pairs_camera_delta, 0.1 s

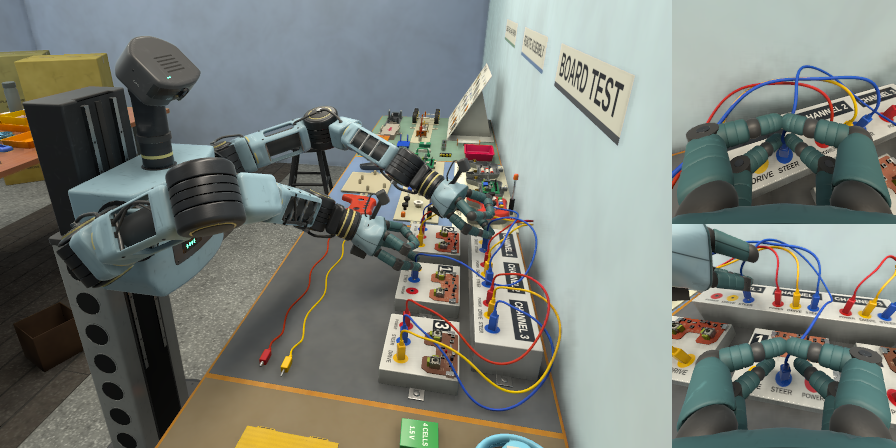R 161 58 927, 92 38 9, -7 39 -92, 0, tips 19 -4 109, 19 8 109, -19 19 131, -19 -18 131. L 318 3 968, 77 57 -29, -56 37 -75, 0, tips 19 4 109, 19 -8 109, -19 -7 131, -19 8 131. Base. Camera 539, -1 -90 -43

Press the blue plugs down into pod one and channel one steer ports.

R: thumb thumb_x=+0 thumb_y=+1 thumb_z=-2 index index_x=+0 index_y=-3 index_z=-2 middle middle_x=+0 middle_y=+0 middle_z=+0 ring ring_x=+0 ring_y=+1 ring_z=+0 | L: position x=+0 y=+0 z=+0 grip=+1 thumb thumb_x=+0 thumb_y=-1 thumb_z=-1 index index_x=+0 index_y=+3 index_z=-1 middle middle_x=+0 middle_y=+15 middle_z=-7 ring ring_x=+0 ring_y=-15 ring_z=-7 | base forward=+0 left=+0 turn_left=+0.0
